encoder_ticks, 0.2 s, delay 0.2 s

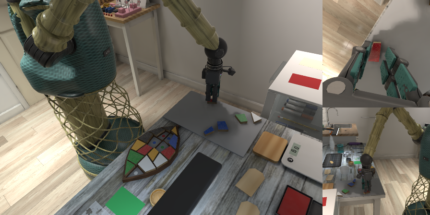R joints 133 -3 18 99 -19 -36 31, 750 -29 51, 0 0 -100, -2 -100 0, 31. Torso joints 531. Camera 868 -811 668, -34 68 -65, 93 36 -10
3562,2010,2258,3173,1835,1635,2403,31,531

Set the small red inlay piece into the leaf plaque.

3556,2009,2256,3171,1834,1636,2401,31,531
